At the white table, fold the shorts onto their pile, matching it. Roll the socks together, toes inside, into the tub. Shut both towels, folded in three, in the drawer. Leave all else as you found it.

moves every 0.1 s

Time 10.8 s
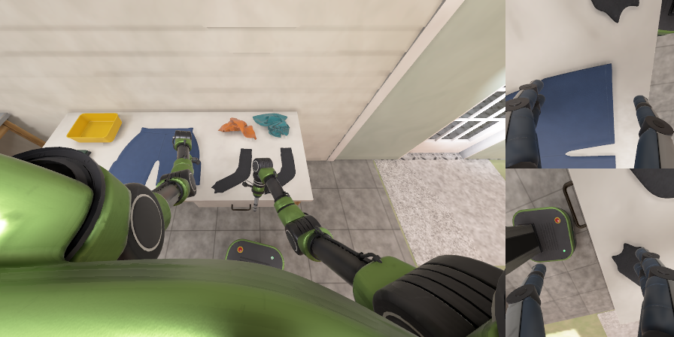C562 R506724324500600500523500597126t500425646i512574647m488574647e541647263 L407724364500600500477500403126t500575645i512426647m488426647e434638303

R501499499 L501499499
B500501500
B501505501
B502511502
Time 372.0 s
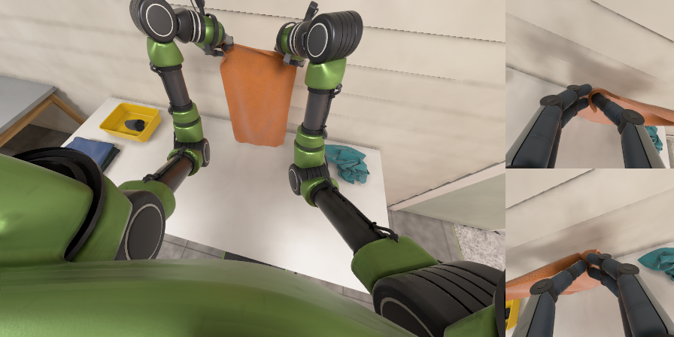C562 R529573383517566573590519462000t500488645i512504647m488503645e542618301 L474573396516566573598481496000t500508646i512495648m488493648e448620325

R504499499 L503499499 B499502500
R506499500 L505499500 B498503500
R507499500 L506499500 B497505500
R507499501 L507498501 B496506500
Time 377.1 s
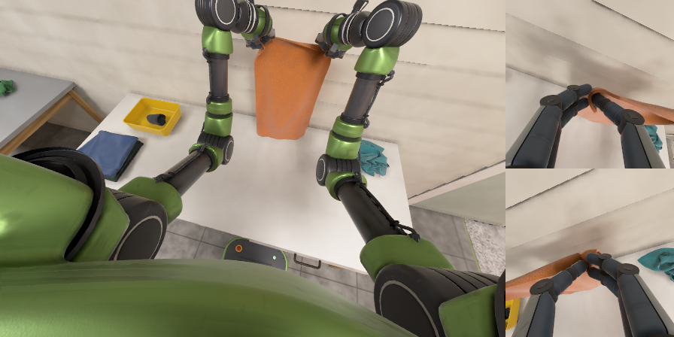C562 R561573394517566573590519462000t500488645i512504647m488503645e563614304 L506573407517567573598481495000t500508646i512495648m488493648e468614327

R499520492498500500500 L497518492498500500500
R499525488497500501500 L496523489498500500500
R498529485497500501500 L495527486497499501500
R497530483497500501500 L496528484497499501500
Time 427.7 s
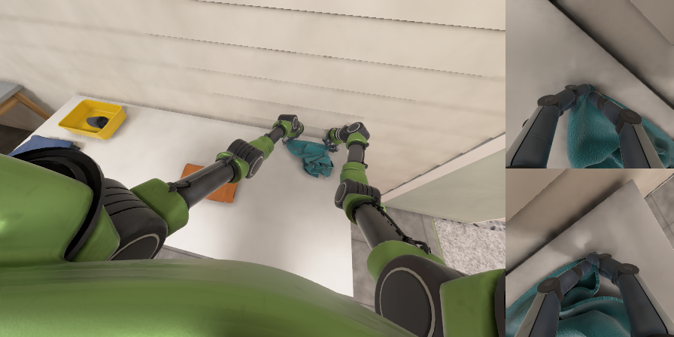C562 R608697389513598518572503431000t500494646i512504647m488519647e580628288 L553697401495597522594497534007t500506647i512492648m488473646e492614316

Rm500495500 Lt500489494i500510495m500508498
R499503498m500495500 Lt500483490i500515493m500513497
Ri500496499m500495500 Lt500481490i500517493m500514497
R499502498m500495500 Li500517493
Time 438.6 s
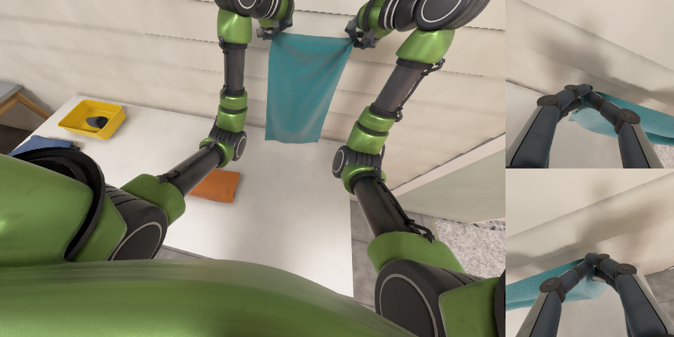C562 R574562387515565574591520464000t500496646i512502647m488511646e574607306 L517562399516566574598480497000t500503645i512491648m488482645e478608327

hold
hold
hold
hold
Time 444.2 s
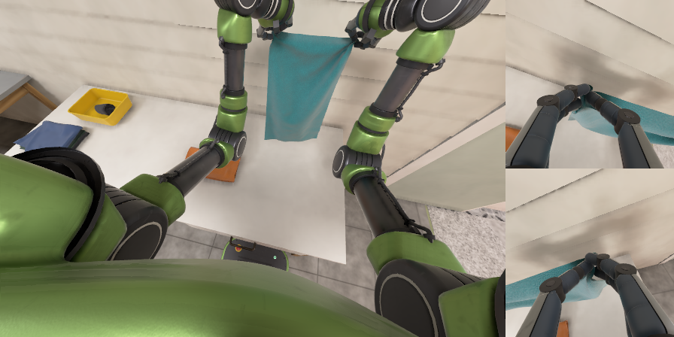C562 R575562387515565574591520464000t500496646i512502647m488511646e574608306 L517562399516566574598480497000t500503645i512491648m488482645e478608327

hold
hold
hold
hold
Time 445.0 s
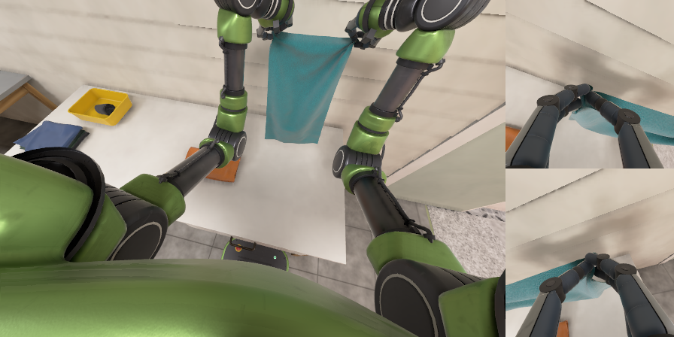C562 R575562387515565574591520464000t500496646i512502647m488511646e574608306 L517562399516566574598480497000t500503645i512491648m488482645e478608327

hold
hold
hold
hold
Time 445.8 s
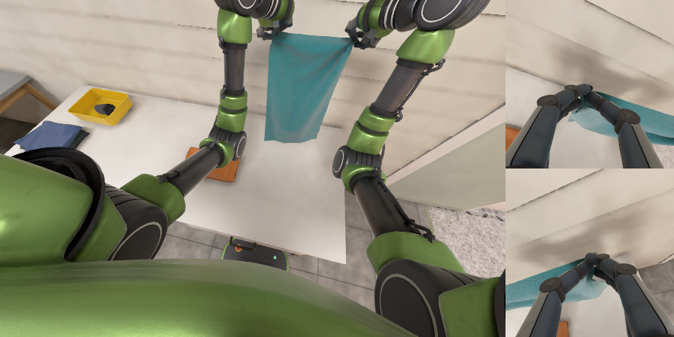C562 R575562387515565574591520464000t500496646i512502647m488511646e574608306 L517562399516566574598480497000t500503645i512491648m488482645e478608327

hold
hold
hold
hold
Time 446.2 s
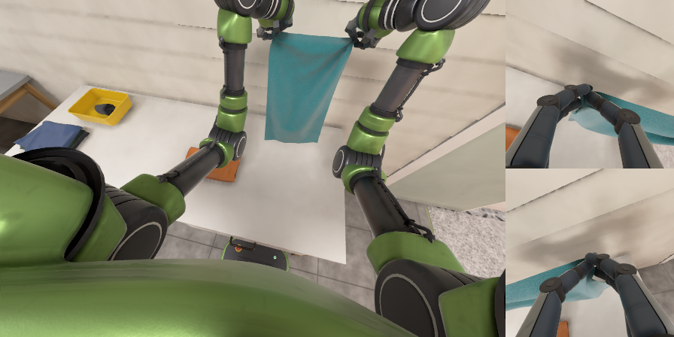C562 R575562387515565574591520464000t500496646i512502647m488511646e574608306 L517562399516566574598480497000t500503645i512491648m488482645e478608327

hold
hold
hold
hold
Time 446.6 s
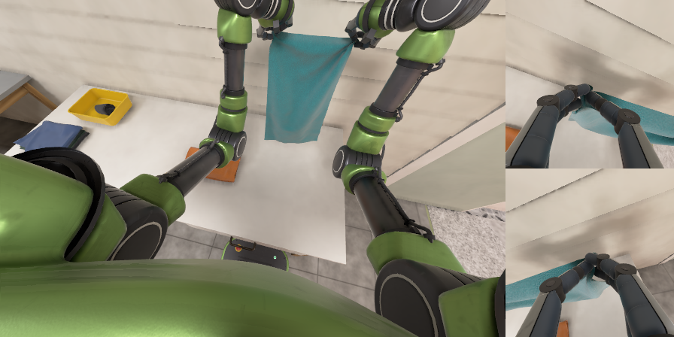C562 R575562387515565574591520464000t500496646i512502647m488511646e574608306 L517562399516566574598480497000t500503645i512491648m488482645e478608327

hold
hold
hold
hold
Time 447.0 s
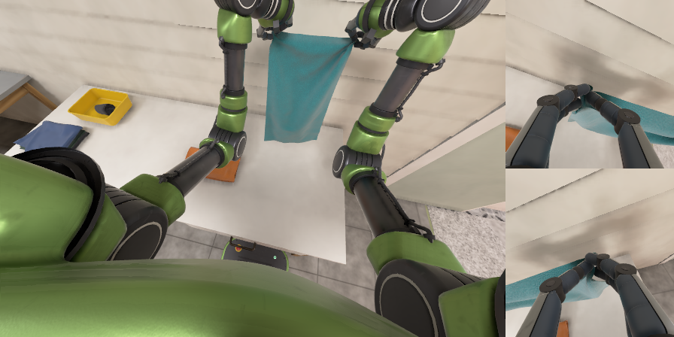C562 R575562387515565574591520464000t500496646i512502647m488511646e574608306 L517562399516566574598480497000t500503645i512491648m488482645e478608327

hold
hold
hold
hold
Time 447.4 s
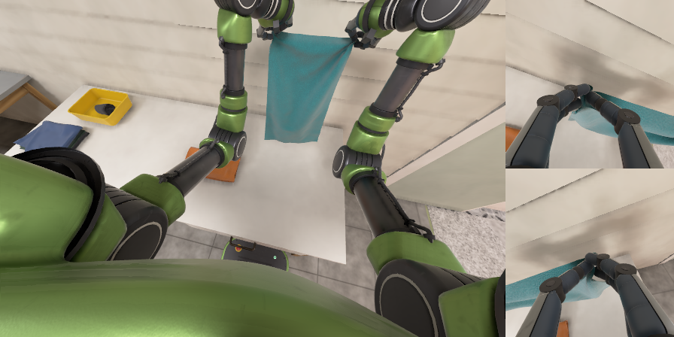C562 R575562387515565574591520464000t500496646i512502647m488511646e574608306 L517562399516566574598480497000t500503645i512491648m488482645e478608327

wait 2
R499500499 L499500499
Re499500498 Le499500498
Re499499496 Le498499496
Re498497493 Le497497494
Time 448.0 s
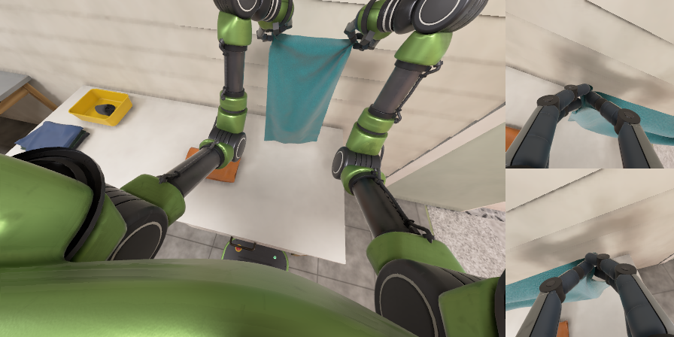C562 R574563387515565574591520464000t500496646i512502647m488511646e574608306 L517563399516566574598480497000t500503645i512491648m488482645e478609327

Re498496491 Le496496491
Re498495490 Le496495490
Re498495489 Le495495489
Re498495490 Le496495490
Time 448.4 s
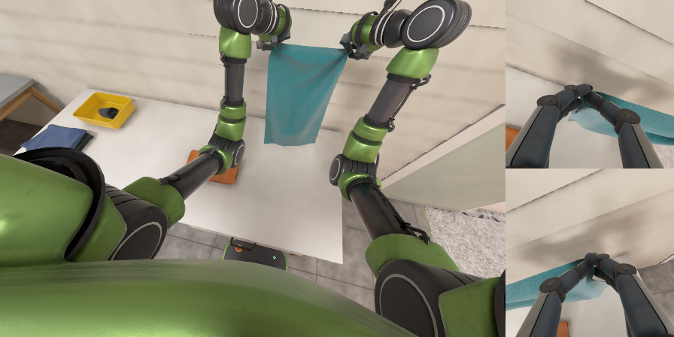C562 R574570387515565574591520464000t500496646i512502647m488511646e573614303 L517570399516566574598480497000t500503645i512491648m488482645e477615324

Re498495491 Le496495492
R500498499 L500499499
hold
hold
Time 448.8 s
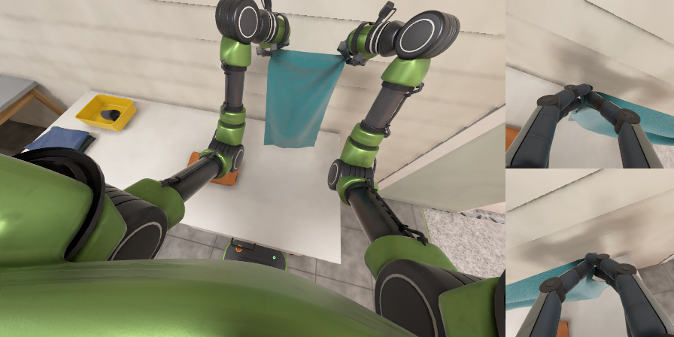C562 R575574387515565574591520464000t500496646i512502647m488511646e573617300 L517574399516566574598480497000t500503645i512491648m488482645e476617322

hold
R499499498
R499499498
hold
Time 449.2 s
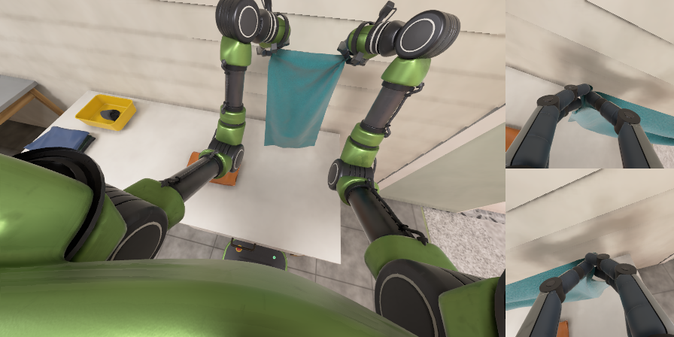C562 R575574387515565574591520464000t500496646i512502647m488511646e573617300 L517574399516566574598480497000t500503645i512491648m488482645e476617322

hold
hold
hold
hold
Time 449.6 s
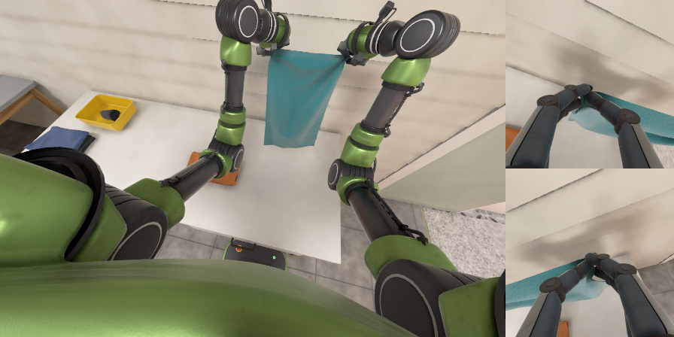C562 R575574387515565574591520464000t500496646i512502647m488511646e573617300 L517574399516566574598480497000t500503645i512491648m488482645e476617322

R500504498 L498503498
R501511497499500500500 L497508497499500500500
R501520494498500500500 L496516495498500501500
R500525491497500501500 L495521492497499501500
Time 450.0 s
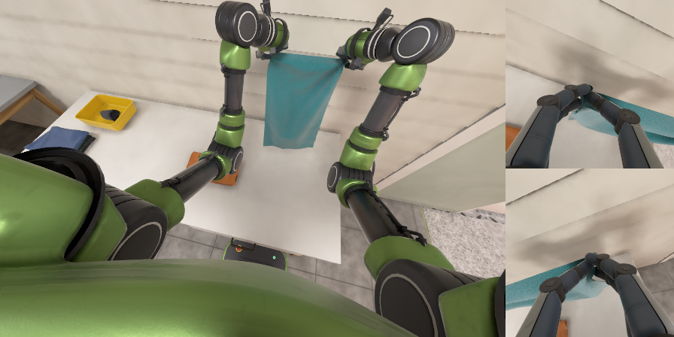C562 R575578386515566573591519464000t500496646i512502647m488511646e573619299 L516577398515567573598480497000t500503645i512491648m488482645e475619321

R498527485496501502500 L495522486496499500500
R497525479495502503500 L494521480495498499500
R495521474495503503500 L494519475495498499500
R494519472495503503500 L494518472495498499500
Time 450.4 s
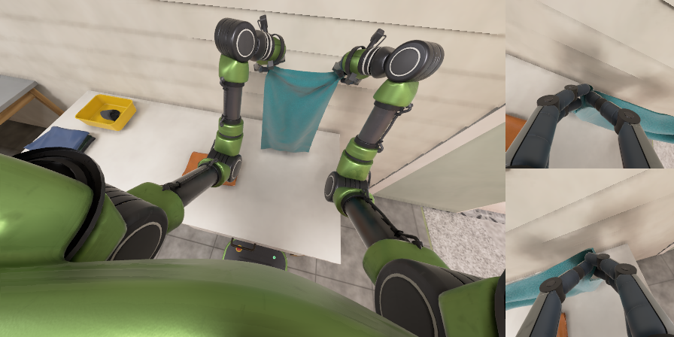C562 R574586380514571569590520461000t500497646i512502647m488511646e572625294 L515585392514570569598480501000t500503645i512491648m488482645e474624316

R494519472496502503500 L494518472495498499500
R494520473495502503500 L494518472494498499500
R495521473495502503500 L494520473494497500500
R495522474494502503500 L495521474494497500500
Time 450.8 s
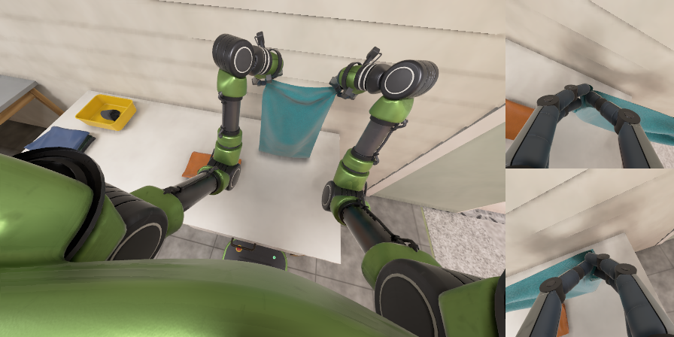C562 R572593371513575565588521458000t500497646i512502647m488511646e570631288 L513591383513575565598479505000t500503645i512491648m488482645e473630311

R495522475494502503500 L495522475494498500500
R495523475494502502500 L495523475493498500500
R494523475495502502500 L494523475494498500500
R494523475495502502500 L494523475494498500500
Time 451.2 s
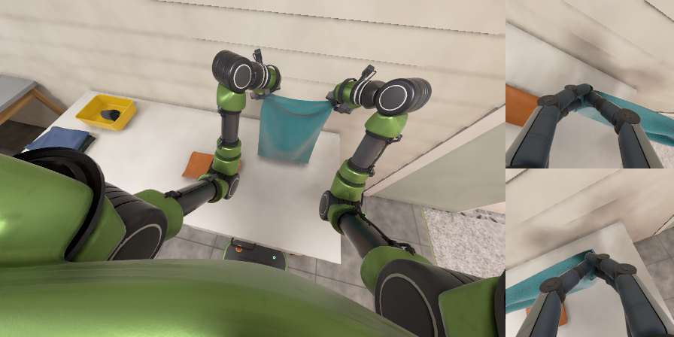C562 R570602363513579560587521454000t500497646i512502647m488512647e569636282 L511599375512579560597479508000t500503645i512491648m488482645e471635305

R494523475495502502500 L494523475495498499500
R495523476495502502500 L495523476495498499500
R495523476495501502500 L495523476495499499500
R495523476496501502500 L495524476495499500500
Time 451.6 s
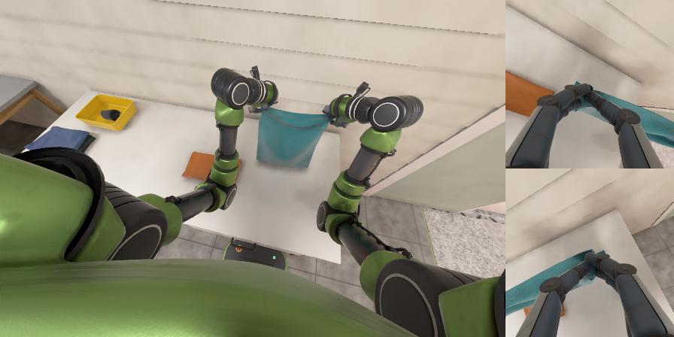C562 R569610355512582556585520452000t500497646i512502647m488512647e567641274 L510607367511582556597479511000t500503645i512491648m488482645e469640298

R495523475496501503500 L495524475494499500500
R495523475495502503500 L495524475494498500500
R495523475494502503500 L495523475494498500500
R494523476493502502500 L495523476493498501500
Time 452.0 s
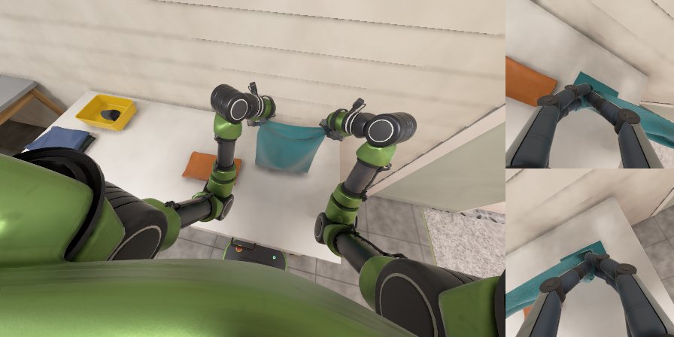C562 R567618347510586551584520449000t500497646i512502647m488512647e565646266 L508616359510586551597480515000t500503645i512491648m488482645e466645290

R494523476493502502500 L495523476493498501500
R494523476492502502500 L495523476492498501500
R495523476492502502500 L495523476492498500500
R495523475492502502500 L495523475492498500500
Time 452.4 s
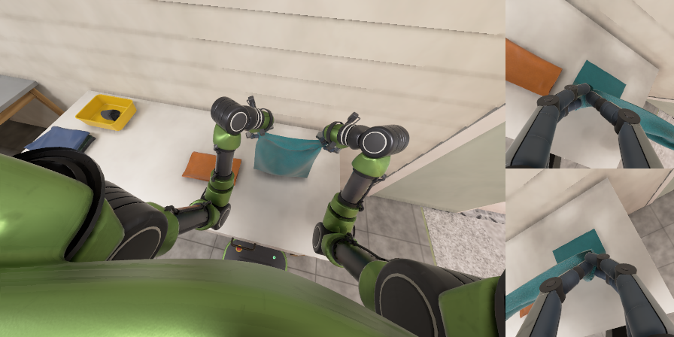C562 R566625340509589544582518446000t500497646i512502647m488512647e563649259 L507623352509589544597482518000t500503645i512491648m488482645e463648283

R495523475492502503500 L495523475492498501500
R495523475493502503500 L494523475492498501500
R495523476493502502500 L494523476492498501500
R495523476492502502500 L495523476492498501500
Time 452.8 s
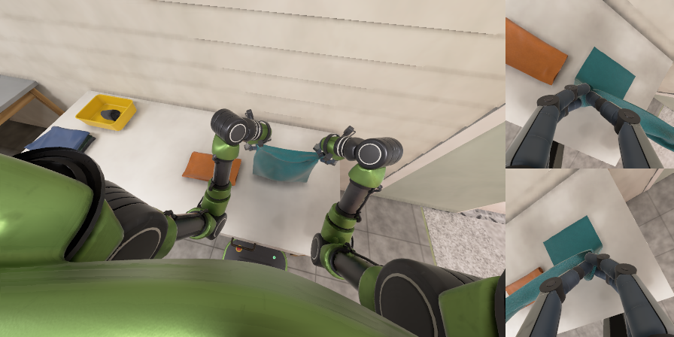C562 R564634331507593535580515442000t500497646i512502647m488512647e561652250 L505632343507594535596485522000t500503645i512491648m488482645e460651276

R495523476492502502500 L495523476492498501500
R495523476492502502500 L495523476492498501500
R495523475493502502500 L495523476492498500500
R495523475493502502500 L495523475493498500500
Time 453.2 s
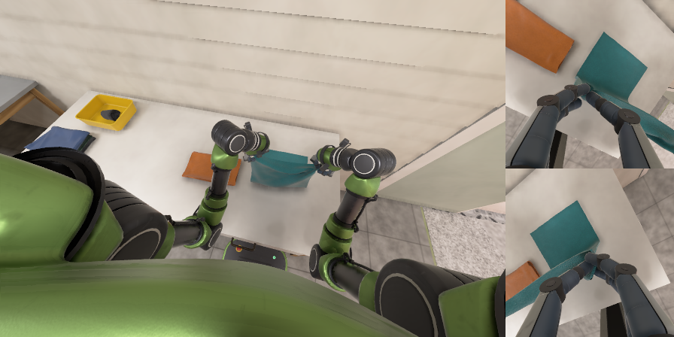C562 R562642323506596526578512439000t500497646i512502647m488512647e559654242 L503640335505596526596488526000t500503645i512491648m488482645e456653268

R495523475493502502500 L495523475493498501500
R495524476493501502500 L495524475493499501500
R495524476494500502500 L495524476493500501500
R495524476494500501500 L495524476494500501500
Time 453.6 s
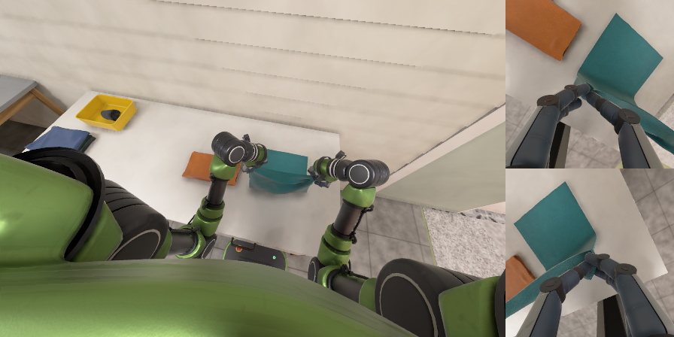C562 R561650315504598519577509437000t500497646i512502647m488512647e556655233 L502648327504598518596491528000t500503645i512491648m488482645e452655260

R494523476494500501500 L495523476494500501500
R494523475494500501500 L494523475494500501500
R495523475494500501500 L494523475494500501500
R495523475494500501500 L495524475494500501500
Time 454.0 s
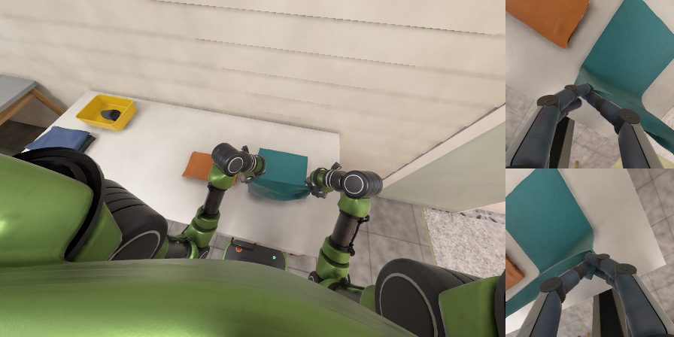C562 R559658307503599512577506437000t500497646i512502647m488512647e554655223 L500656319503599512596494528000t500503645i512491648m488482645e446655251

R495523476494500501500 L495524476494500502500
R495524476493500501500 L495524476494500501500
R495524476493500501500 L495523476494500501500
R495523476494500501500 L495523476494500501500
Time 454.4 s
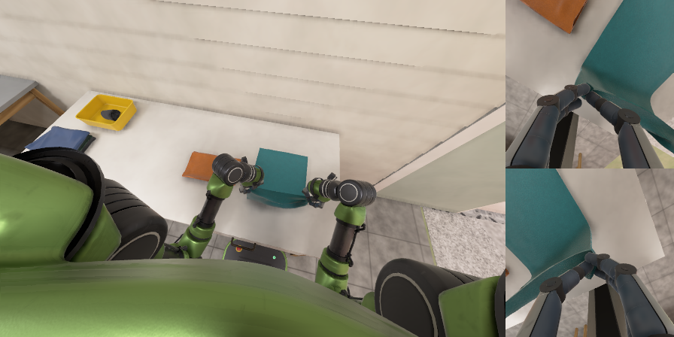C562 R558667299501600504577502437000t500497646i512502647m488512647e552654214 L498664311501600505596498529000t500503645i512491648m488482645e441654243

R496519479495500501500 L496520479495500501500
R497515484496500501500 L496515484496500501500
R498509490 L498509490
hold
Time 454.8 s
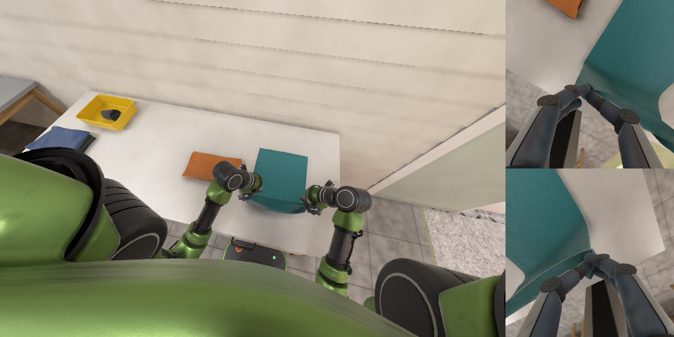C561 R557671295500600500577500436000t500497646i512502647m488512647e550653208 L497669307500600500596500529000t500503645i512491648m488482645e437653238

hold
hold
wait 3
L500499500
R501500500
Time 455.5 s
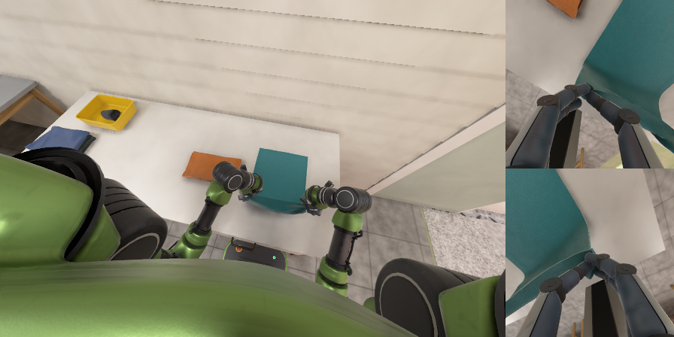C562 R557672294500600500577500437000t500497646i512502647m488512647e550652208 L497669306500600500596500529000t500503645i512491648m488482645e437653238

hold
hold
hold
R499504499500499500500 L500503500500501500500
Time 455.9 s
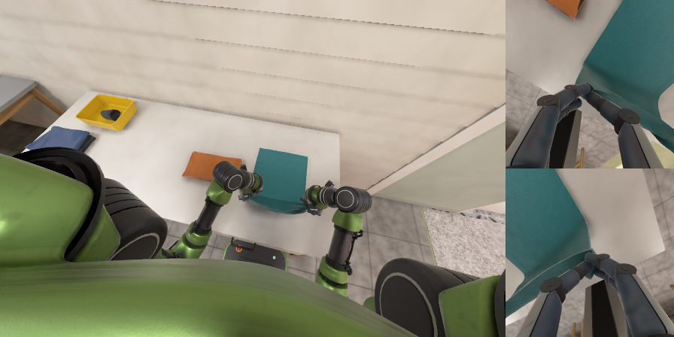C562 R557672294500600500577500437000t500497646i512502647m488512647e550653208 L497669306500600500596500529000t500503645i512491648m488482645e437653238

R500510500500498500500 L500507502500502500500
R500517503500496500500 L500514505500503500500
R501522506501494500500 L501519509500504500500
R502521512502493500500 L502521515501505500500
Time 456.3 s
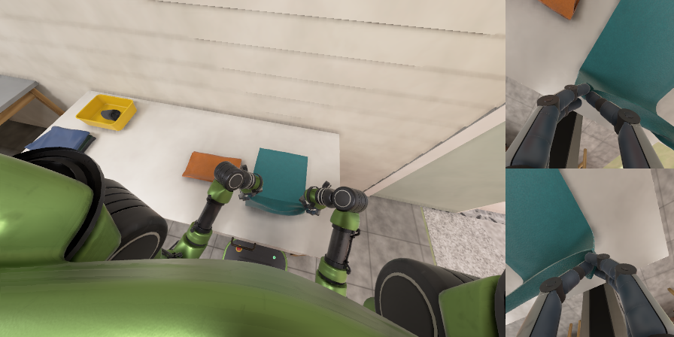C561 R557676295500600500580500440000t500497646i512502647m488512647e550652208 L498673308500600500597500526000t500503645i512491648m488482645e438653238

R503519516502492500500 L503519519501505499500
R504516520502492500500 L504517522502504499500
R504514522502493500500 L504516523502504499500
R505514522502493500500 L504516523502504500500
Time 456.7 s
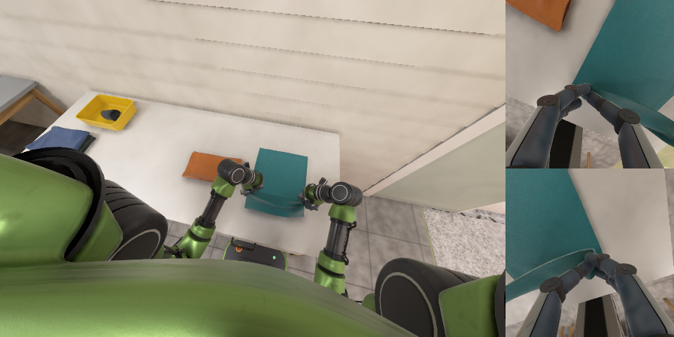C562 R558683301500600502585501447000t500497646i512502647m488512647e551653212 L499680315501600501598499521000t500503645i512491648m488482645e440654241

R505514522502494499500 L504516522502504500500
R505514521502494499500 L504517522502503500500
R504515521501494499500 L505517521502503500500
R504515520501494500500 L504518521502503500500
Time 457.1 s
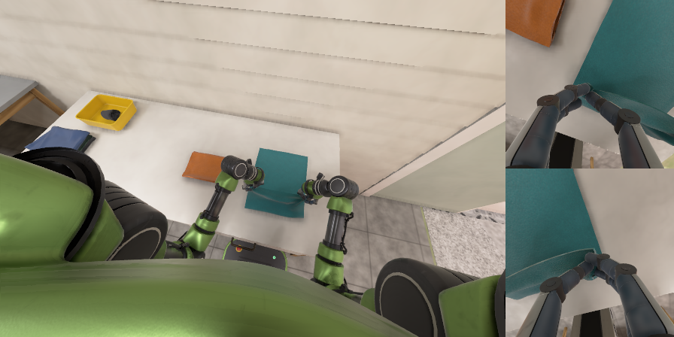C562 R560688310501600504589501454000t500497646i512502647m488512647e552654218 L501686324501600503599499516000t500503645i512491648m488482645e443654245

R503516521501494500500 L504517521502503500500
R504516520502494500500 L504518521501503499500
R504516520502494499500 L504517521501503499500
R504516520502494499500 L504517521501503500500
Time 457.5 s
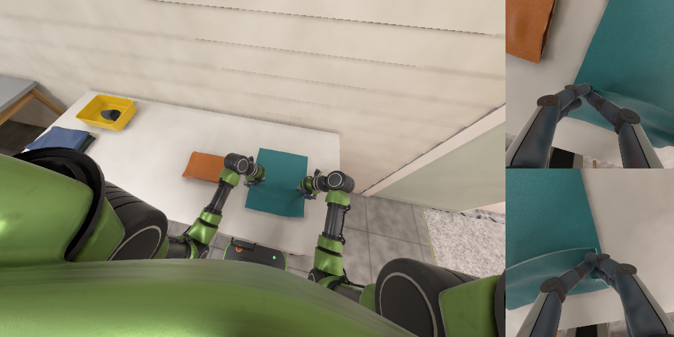C562 R561694317501600505592501461000t500497646i512502647m488512647e554655225 L502692331501600504599498512000t500503645i512491648m488482645e446655250

R504515521501495499500 L504517522502503500500
R504515521501496500500 L504517522
R504515521501496500500 L504517522502502500500
R504515521 L504517521502502500500
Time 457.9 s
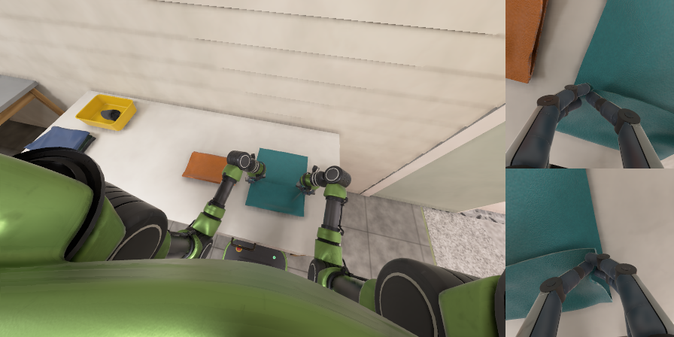C562 R563699324501600506594501465000t500497646i512502647m488512647e556655231 L504698339501600506599498510000t500503645i512491648m488482645e449655255

R504515521501497499500 L504517521501503500500
R504515521502497499500 L504517521501502500500
R504515520502497499500 L504516522501502500500
R503512517501497500500 L504514518501502500500
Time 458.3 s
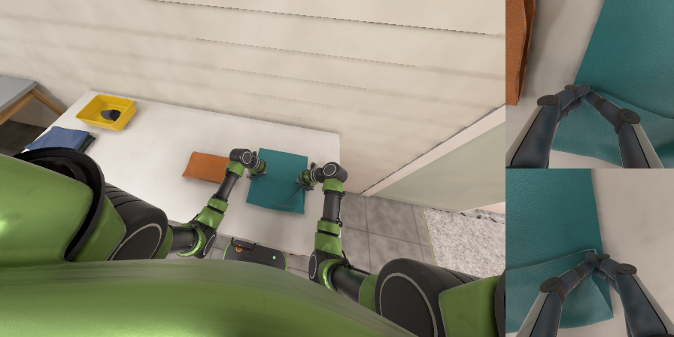C562 R564705331501600507595501468000t500497646i512502647m488512647e558654238 L505704346501600507600498507000t500503645i512491648m488482645e451654261

R502509513501498500500 L503511514
R501505508 L502506508501501499500
hold
hold
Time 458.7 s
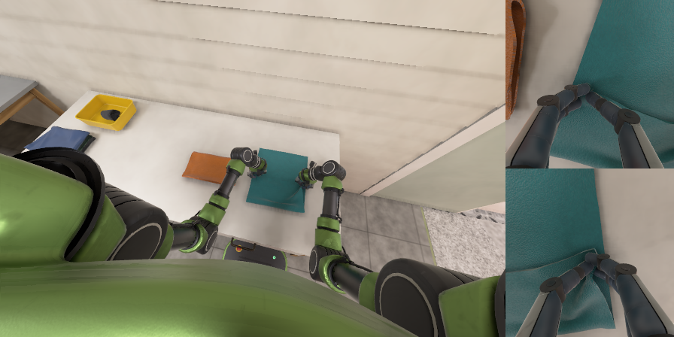C562 R565707334501600508595501470000t500497646i512502647m488512647e559654241 L506707349502600507600498506000t500503645i512491648m488482645e453654264

hold
hold
hold
R503499499 L498500500
R507499498499500500500 L497500500499500501500
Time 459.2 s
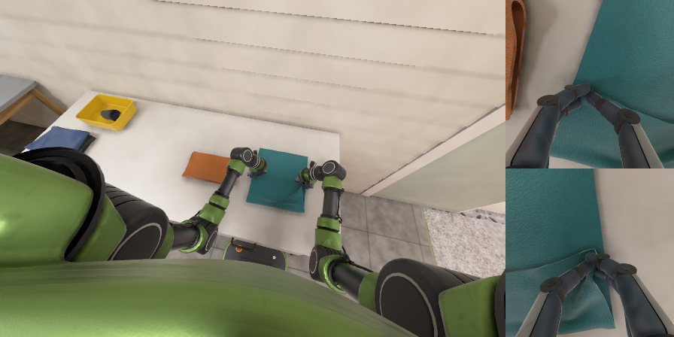C562 R565707334501600508595501470000t500497646i512502647m488512647e559654241 L506707349502600507600498506000t500503645i512491648m488482645e453654264

R509500498498500500500 L496500500
R509500498 L496500500
R507500499
hold
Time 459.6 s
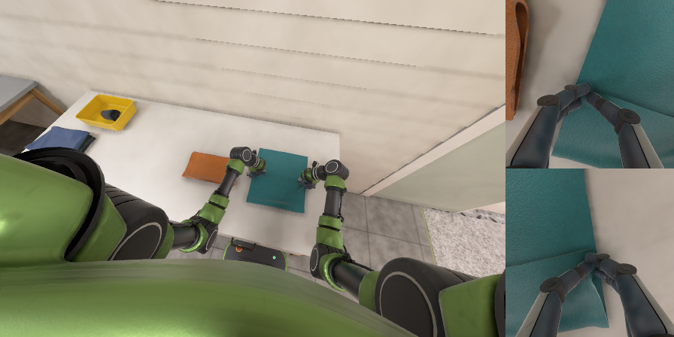C562 R568707334501600506595501470000t500497646i512502647m488512647e559654242 L505707349501600506600498506000t500503645i512491648m488482645e453654265

hold
hold
R501500499499500499500 L499500500499500500500i500511496
R502500499498501500500t500499499i500501499m500499499 L498500501498499500500t500501499i500503498m500497501
R502500499t500483500i500518500m500511500 L497500502t500518501i500488499m500491502
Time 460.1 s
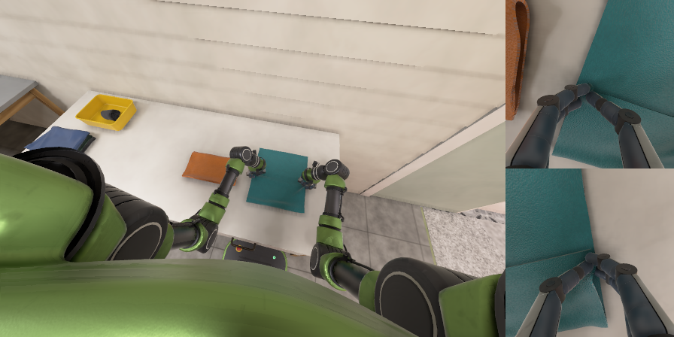C562 R569707334501600505595500469000t500496646i512503647m488512647e560654243 L504707349501600505600499506001t500504645i512491648m488481645e453654265

R503500499498502500500t500476500i500524500m500519500 L496500502498499500500t500525501i500481499m500487502
R503500499t500472500i500520500m500520500 L496500501498499501500t500526500i500478499m500489501
R503500499498502500500t500482500i500518500m500513500 L496500501t500517499
R506499499498503500500m500505500 L494499502498498501500
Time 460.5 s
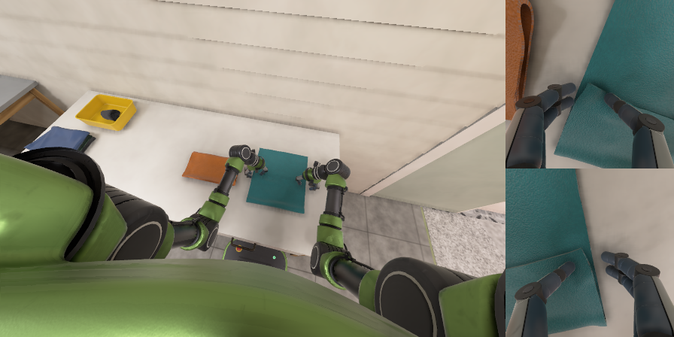C562 R570707334501600503595500468041t500470646i512525647m488531647e560653243 L503707350500600503600499508042t500530646i512471647m488469647e453654267

R509499500498505501500 L491499503498497500500
R512499500499506500500 L489499504498496500500t500501500
R513499501499506500500 L488499505499496500500
R513499501498506500500 L488499505499496500500
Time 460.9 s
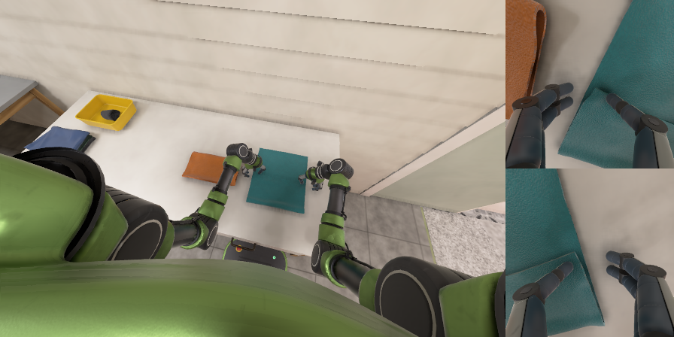C562 R574707334501600501592500461048t500467646i512532647m488532647e561653244 L499707352500600501599500512048t500533645i512468647m488468647e453653267

R512497502498506501500 L489497506499496500500
R509491507499510501500 L494491510499493500500
R507484514500513500500 L499484515499491500500
R505478519500516500500 L503478518500489500500
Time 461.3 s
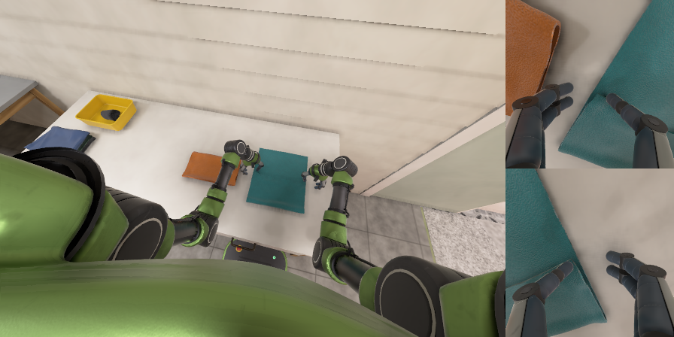C562 R577704337500600499587500451048t500467646i512532647m488532647e562653247 L498704356500600500598500520048t500533645i512468647m488468647e453653270

R504477520500517500500 L503477519500489500500
R502483514500512500500 L503483513500492500500
hold
hold
